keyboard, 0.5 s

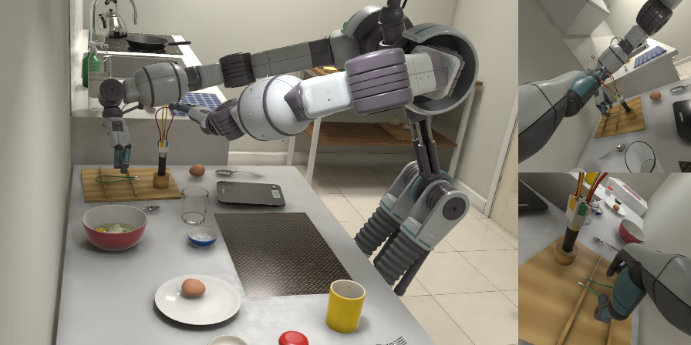R -372 752 1777, 0 100 1, 32 1 -95, 28, tips 24 25 134, 25 92 135, 9 54 93. L -128 568 1581, -29 88 38, 52 48 -71, 35, tips 73 -128 92, 38 -177 119, 6 -190 125. Base. Camera 808, 4 37 93, 99 -11 0

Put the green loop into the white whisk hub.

R> d1 f4 x1
